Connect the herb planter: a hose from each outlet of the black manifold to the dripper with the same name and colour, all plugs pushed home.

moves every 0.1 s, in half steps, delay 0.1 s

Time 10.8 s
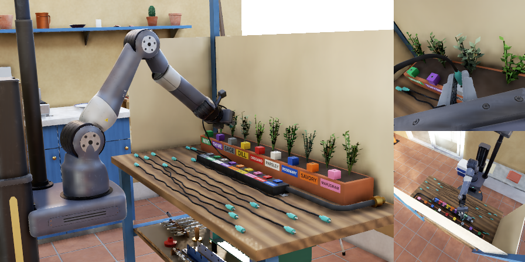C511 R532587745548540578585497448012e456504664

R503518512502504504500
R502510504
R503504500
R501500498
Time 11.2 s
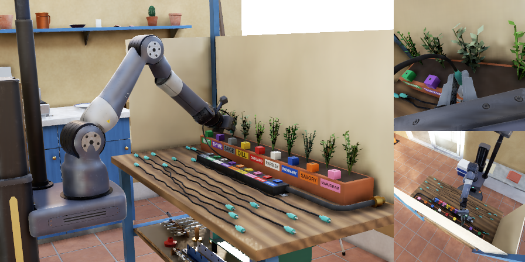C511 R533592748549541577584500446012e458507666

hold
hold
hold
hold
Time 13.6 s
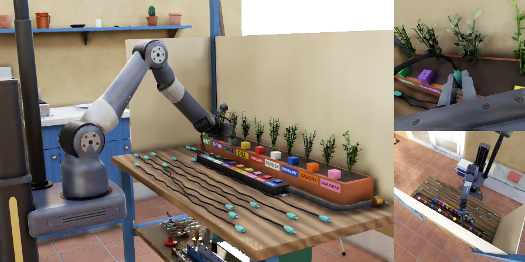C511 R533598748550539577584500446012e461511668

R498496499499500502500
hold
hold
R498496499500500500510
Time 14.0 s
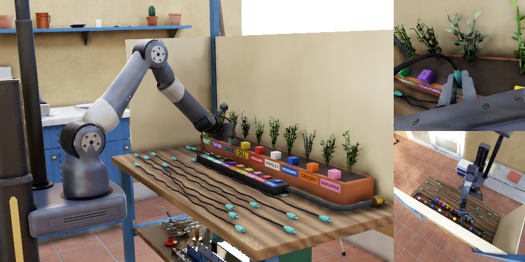C511 R533598748550540577584500446012e460510668

R498496499500500500508
hold
hold
R498498496
R492492487
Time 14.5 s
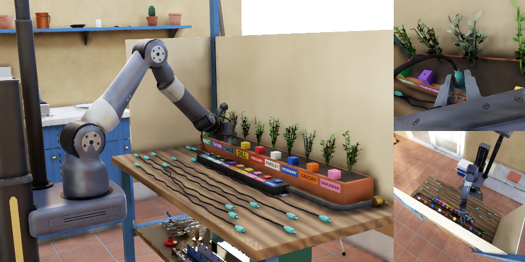C511 R533597748550540577584500446020e460510668

R485482477
R475470460500498497500
R466462445499494492500
R460452432499488484500
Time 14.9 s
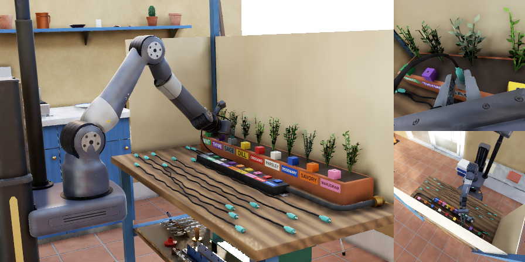C511 R529593742550539578585499447020e456503662

R461446425499482482500
R474444420497478480500
R491446417495478479500
R511450417492480480500
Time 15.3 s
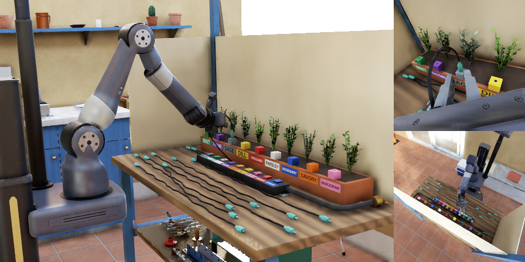C511 R522581725544534583590485459020e450494648

R527456418491480481500
R541464419489480485500
R548472416486480485500
R552480414485480487500
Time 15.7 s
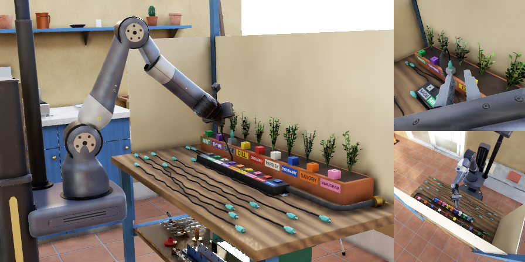C511 R529572707535535587592470475020e451493638

R552490414484482488500
R556496412481482489500
R555500414478482489500
R556508412477484491500
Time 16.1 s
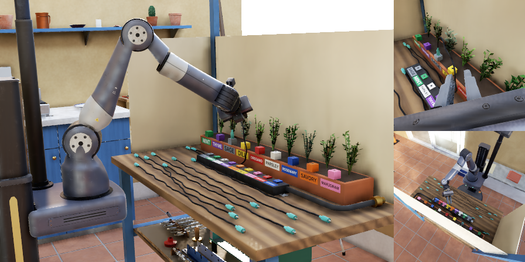C511 R541570688526544586591460493020e458496630

R553514413476486492500
R553518413473486493500
R555522414471488496500
R555530414470490498500
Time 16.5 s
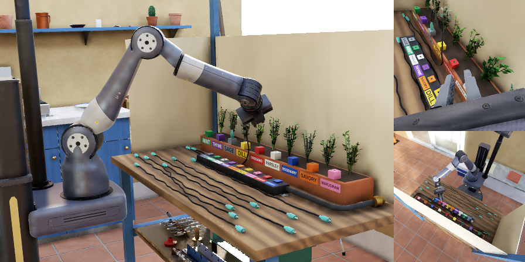C511 R554574669519559579588455512020e468503624

R554536416468490497500
R551542419466492500500
R549550422464496501500
R544560428464498501500
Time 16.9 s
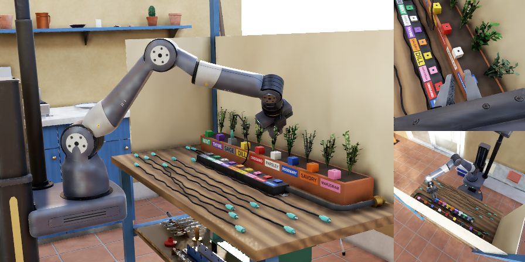C511 R566583651514577563587460529020e478514620

R537568438464500501500
R531576451465502504500
R523580462465504504500
R515578476468504504500
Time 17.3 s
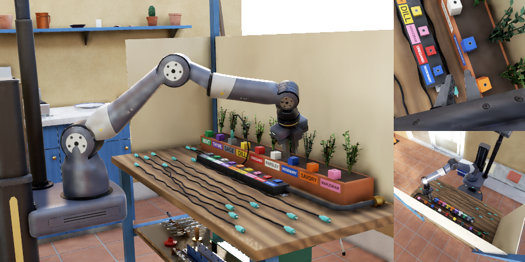C511 R574599638512591540588471538020e486525621

R509570484470504503500
R503554492478504504500
R500536497486504502500
R498522499
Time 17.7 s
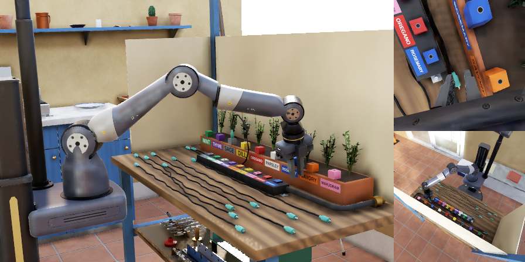C511 R576613634510597522590482540020e489531624

R497514500
hold
hold
hold
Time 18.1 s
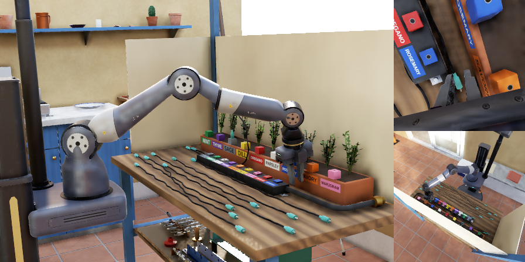C511 R576616635510597520590482540020e490531624

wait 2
R499500502
hold
R497498500
hold
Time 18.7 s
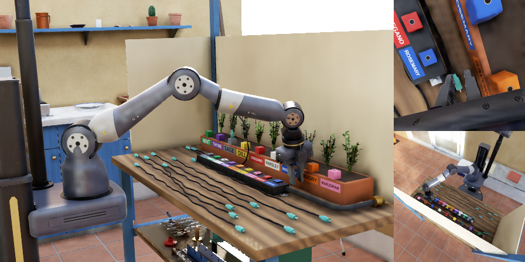C511 R576616635510597520590482540020e490531624

hold
R521508468500500500480
R541516441
R534518443
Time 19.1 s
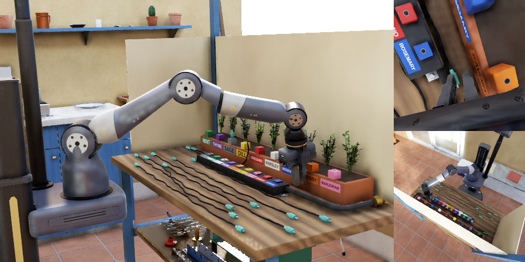C511 R581618628510597520590482540006e493539621

R517514460
R502518480498500499500
R497526493
R494522498
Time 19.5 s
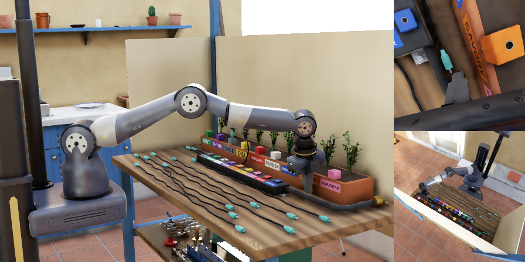C511 R583622623510597520590482540000e495545618

R493514500
R492504504
R493500513
R498500520
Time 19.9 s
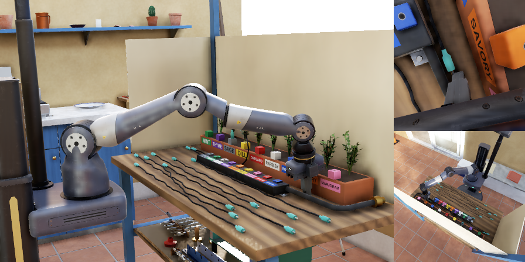C511 R582624623510598519590482540000e495543619

R502500524
R505500524
R505498521
R503484512
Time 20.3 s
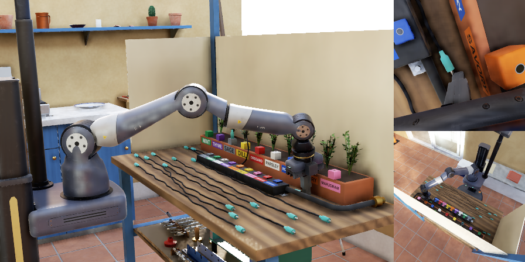C511 R583624628510598519590483540000e495545621

R500468503500500500520
R491458506
R480462518
R470474538
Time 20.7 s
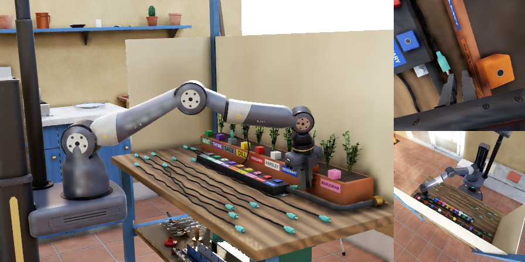C511 R581617631510598519590483540020e493539623

R466488547
R477494532
R490496510
hold
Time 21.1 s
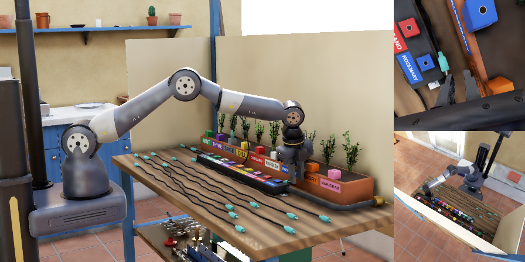C511 R577616637510598519590483540020e490532626

hold
R498500499501500498480
R500502500502500497500
R503506502502500494500
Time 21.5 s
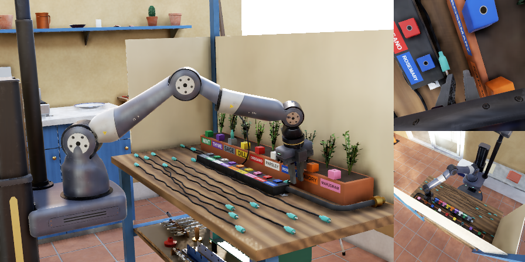C511 R577616637511597520590481540008e490532626

R506512505500500490500
R508516506498502489500
R508516503497502488500
R508518503497502488500
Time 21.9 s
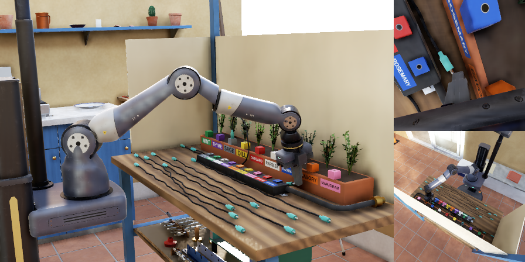C511 R579620638519596519588475540000e489531626

R506516502498502489500
R504514501499502492500
R501510498499502494500
R502504494
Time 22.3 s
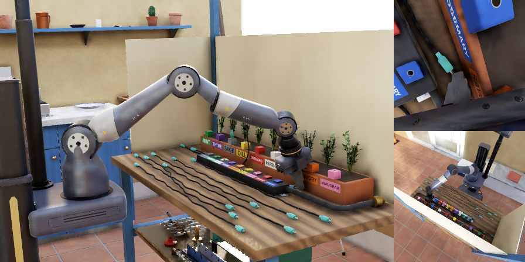C511 R580623638525595517587470539000e489530627

R504500488
R507498480497500500500
R504494478494500501500
R499480482491496509500
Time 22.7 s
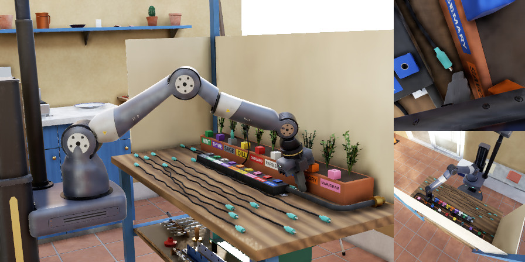C511 R582623635525596515587471539000e490531626

R491466491488490516519
R483464510486488519500
R473470527483486520500
R464484543486486519500
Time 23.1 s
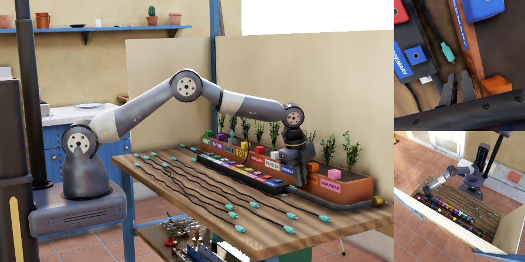C511 R579616636511599507586487549019e491534629

R461496551487486518500
R471500540491488513500
R479500529494492508500
R488500513499496504500
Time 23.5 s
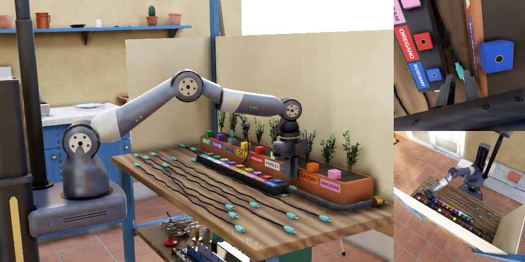C511 R572616645501600500582499557019e491534636

R495498504
hold
hold
R504510495497510498500
R507522493494518495500
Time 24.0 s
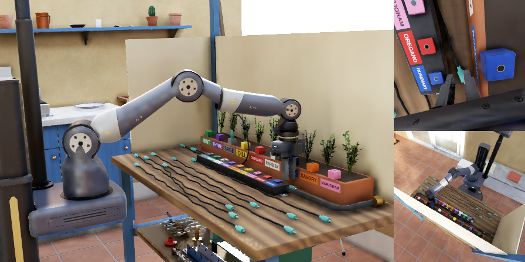C511 R572616646500600500582500557019e491535636

R507526493494514495500
R505522494495510496500
R502520494
R501516496
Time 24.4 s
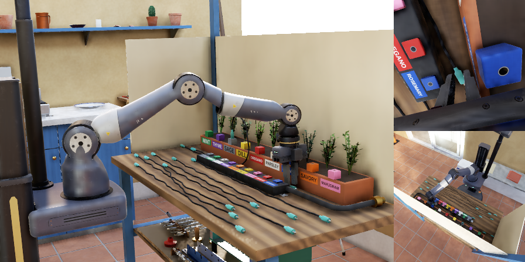C511 R574622644502600495588500548019e492538637

R500510497
hold
R498498499
R498498499500500500481
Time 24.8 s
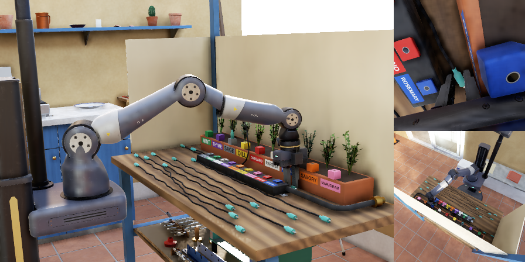C511 R574624644503600495588500548019e492538636

hold
hold
hold
R498496499
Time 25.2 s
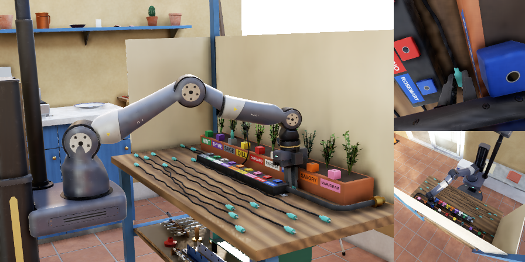C511 R574624644502600495588500548012e492539636

R501492496497500498500
R504486491492502494500
R506484485485502489500
R511486478481502486500
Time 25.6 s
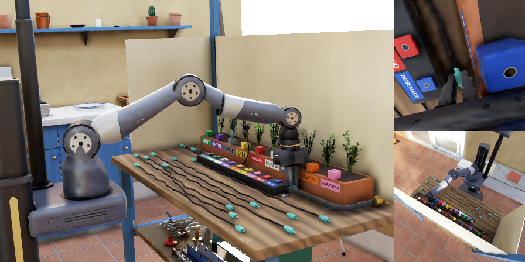C511 R575622642505599491588500547012e491536637

R513490475477502484500
R513494472477502484500
R512500474479502485500
R509504477481502486500
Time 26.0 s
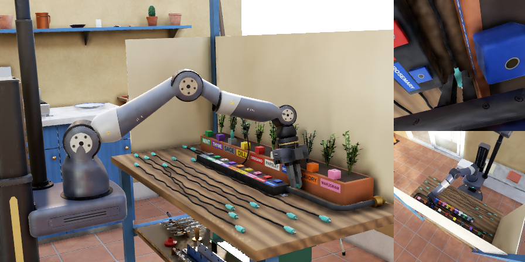C511 R578621637517595475589497546012e490534639

R506506485485502489500
R504504491492502494510
R502504494497500498508
R500500497498500499500
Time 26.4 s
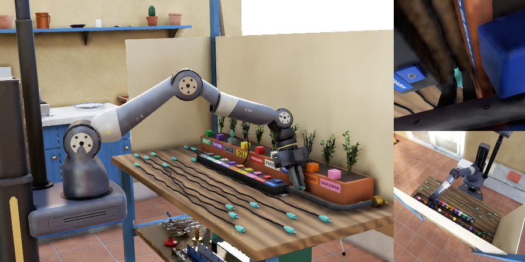C511 R579622634522591466589495545021e490534640

R498498499
hold
R495496504
R494494505
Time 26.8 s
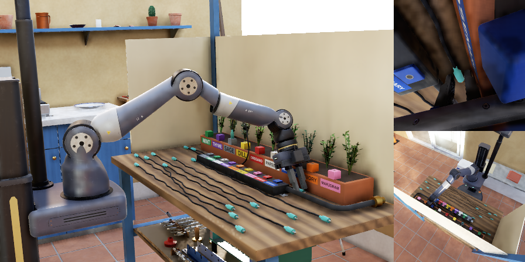C511 R579623634522591466589495545020e490534641

R496494505
hold
R497498500
hold
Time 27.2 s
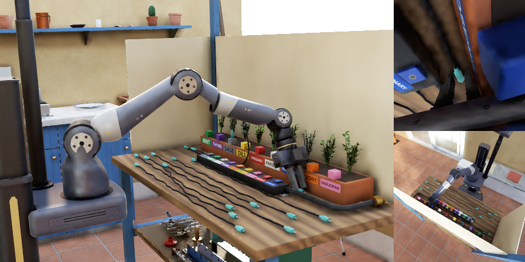C511 R579622635522591466589495545020e490533641

hold
R500506497500494500500
R501510496500488500500
R501510496500490500500
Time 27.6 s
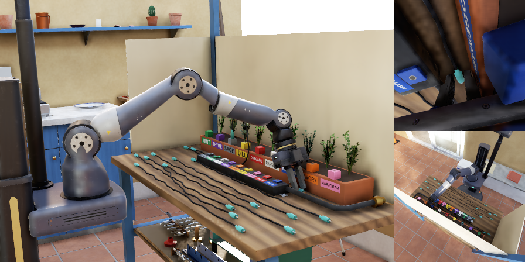C511 R579623634524591467587495549020e490533640

R500506497
hold
hold
R498500499501500498497
hold
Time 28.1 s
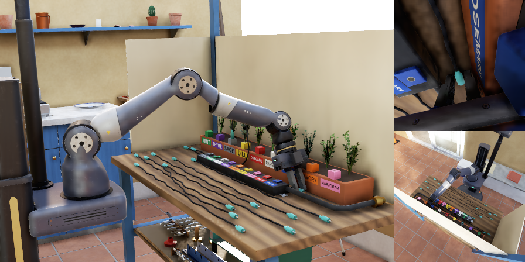C511 R579624634525591467586495551019e489533640

R498500499500500500483
hold
hold
hold
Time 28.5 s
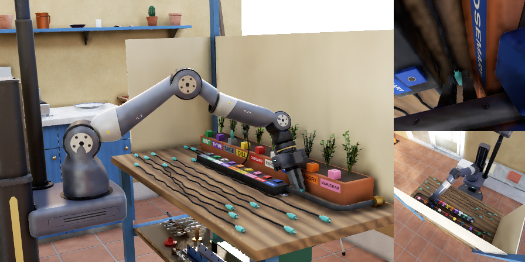C511 R579624634525591467586495551012e489533640

R498498499
R494488495
R487476493503500500500
R485466494513500502500
R482464494524502505500
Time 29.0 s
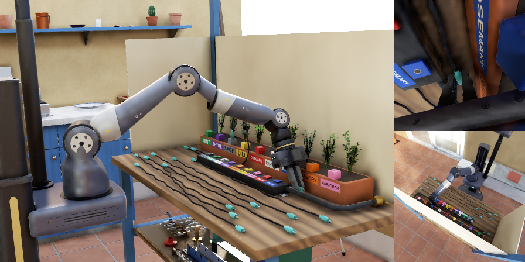C511 R577620633524593471586493551012e487529638

R481458492531504505500
R480456493535504506500
R480452498538504505500
R480452503538504505500
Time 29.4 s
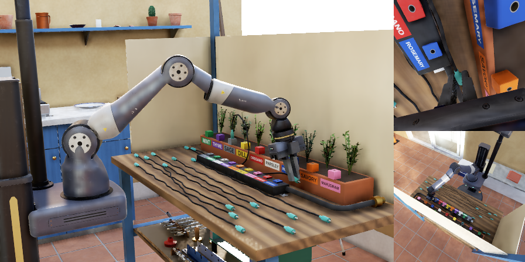C511 R573611632520598495588484545012e483521630

R483452507538506503500
R485452514538508503500
R486452519538510503500
R488454523536510501500
